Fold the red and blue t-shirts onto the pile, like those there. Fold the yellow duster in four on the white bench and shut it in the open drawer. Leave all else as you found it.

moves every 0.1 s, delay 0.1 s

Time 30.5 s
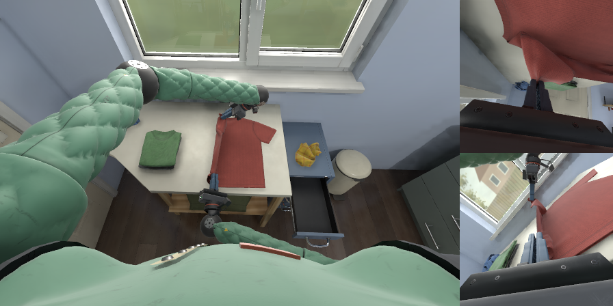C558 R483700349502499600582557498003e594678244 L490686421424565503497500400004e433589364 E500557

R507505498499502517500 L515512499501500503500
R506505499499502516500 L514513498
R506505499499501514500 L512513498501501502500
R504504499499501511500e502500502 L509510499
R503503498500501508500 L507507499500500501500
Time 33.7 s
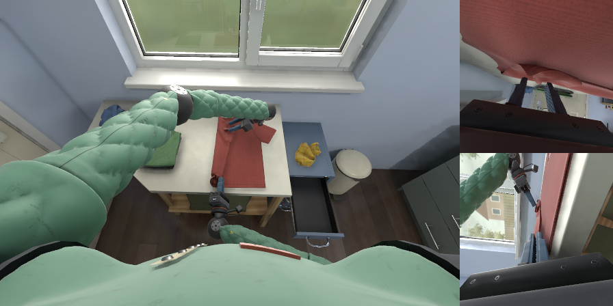C558 R489707348503501600534594498003e597678240 L498704421418557503497500400037e456604357 E500557

R499498499 L514496498
L520495498500500499503
L520493498500500496500
L519489498500500491500
L516484499500500487500e491488507
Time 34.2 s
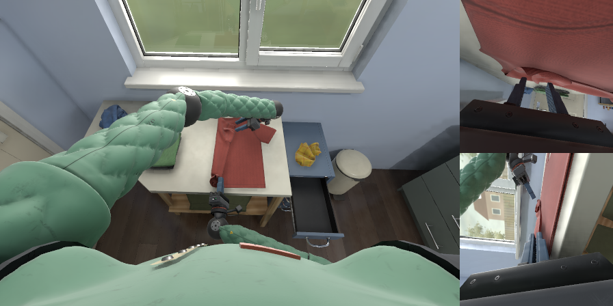C558 R488707348503501600534594498003e596678240 L508702421421561503497500400040e462604356 E500557

L515481498500500486500e485486508
L514478498500500486500e483488508
L513476498499500487500e484489507
L510478499500500490500
L507483499500500493500
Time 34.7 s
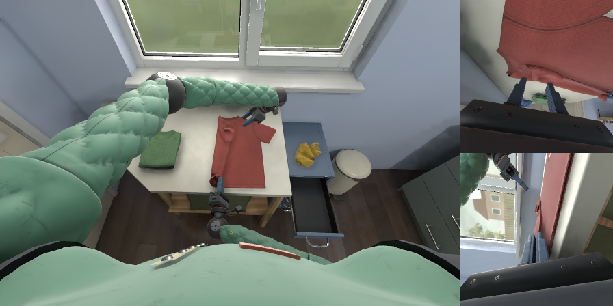C558 R489707348503501600534594498003e597678240 L516692421438579503496500400040e452596361 E500557

L504491498499500496500
L500496499
hold
hold
hold
hold
